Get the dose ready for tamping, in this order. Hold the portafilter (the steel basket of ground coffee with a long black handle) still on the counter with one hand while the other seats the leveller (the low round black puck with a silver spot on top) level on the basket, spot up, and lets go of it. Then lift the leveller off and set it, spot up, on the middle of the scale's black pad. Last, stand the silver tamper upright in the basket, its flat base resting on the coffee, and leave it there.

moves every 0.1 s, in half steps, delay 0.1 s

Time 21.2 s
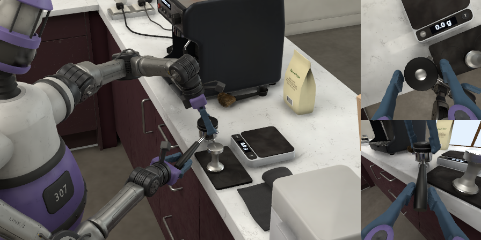C530 R498760637551525582578526443025e423750528 L519746664534594506517500402080e452718720

L500502500500500502500
L500500500500500504504
L500498500
L498498500498500502500
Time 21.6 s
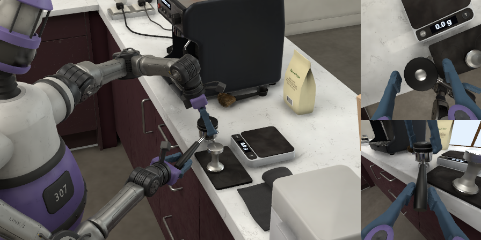C530 R498760637551525582578526443025e423750528 L519746664532594506517500402090e452717720

L498498500498500502500
L500500500500500502500
L500500500500500502500
L500500500500500502503
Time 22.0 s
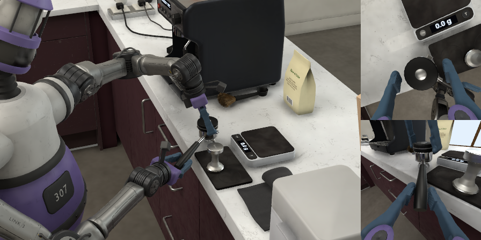C530 R498760637551525582578526443025e423750528 L518746664531595505517500402090e453717720

L500500500500500500503
hold
hold
hold
L500500500500500500460
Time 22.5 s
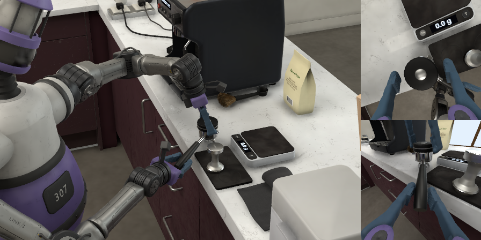C530 R498760637551525582578526443025e423750528 L518746664530595505517500402093e453717720

L500500500500500500460
L500500500500500500460
L500500500500500500490
L500494500500500500490
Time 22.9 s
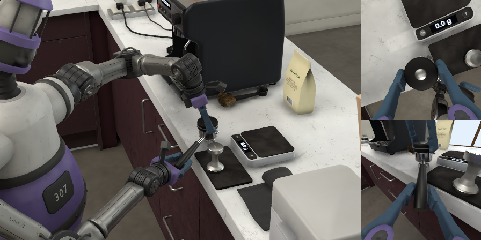C530 R498760637551525582578526443025e423750528 L518746664530595505517500402064e453717720

L500482500500500500490
L512470497
L537462492
L563464486500502500500
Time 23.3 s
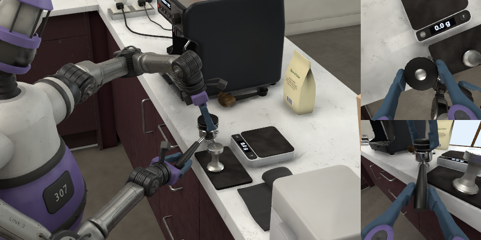C530 R498760637551525582578526443025e423750527 L519742664530595505517500402064e454714720

L583478482500506500500
L593492481500508498500
L595500481498508498500e547386451
L595504481498508498500e552422441
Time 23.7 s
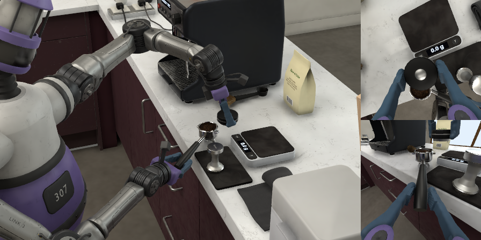C530 R498760638551525582578526443025e423750528 L537738661530595505514501401064e465686716

L595508481500510498500
L590516479500510498500
L576532481498508498500
L555544489
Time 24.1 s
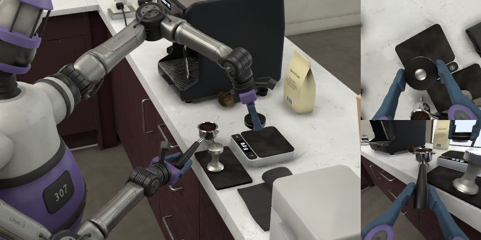C530 R498760638551525582578526443025e423750528 L557740656530595503508501400064e477671701

L528540495
L506528499500502498500
L498514500
L498504500
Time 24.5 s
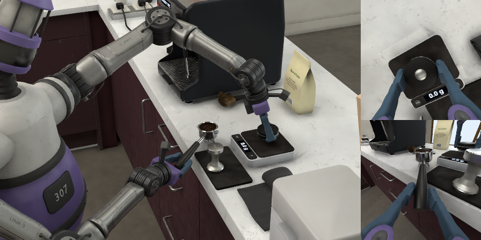C530 R498760637551525582578526444025e423750527 L565749655530595502505500400064e483672694

hold
hold
L498504500
L498510500
